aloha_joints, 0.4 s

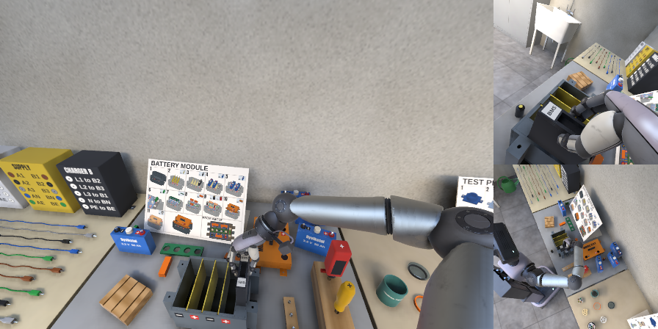R joints 129 58 40 112 -34 -47 -39, 406 -105 175, -33 15 -93, 42 91 0, 18, tips 12 23 104, 20 54 105, 5 54 105, -8 36 47. Torso joints 823. Base. Head -18 32. Camera 136 -30 669, 81 -26 -53, -30 -95 0
[2.258, 1.018, 0.700, 1.951, -0.599, -0.829, -0.677, 0.23, 0.012, 0.023, 0.104, 0.020, 0.054, 0.105, 0.005, 0.054, 0.105, -0.008, 0.036, 0.047, 0.823, 0.000, 0.000, 0.000, -0.310, 0.554]

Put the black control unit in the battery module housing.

[2.121, 0.990, 0.682, 1.930, -0.611, -0.719, -0.765, 0.05, 0.015, 0.048, 0.095, 0.018, 0.041, 0.100, 0.004, 0.041, 0.099, -0.008, 0.035, 0.047, 0.823, 0.000, 0.000, 0.000, -0.310, 0.554]
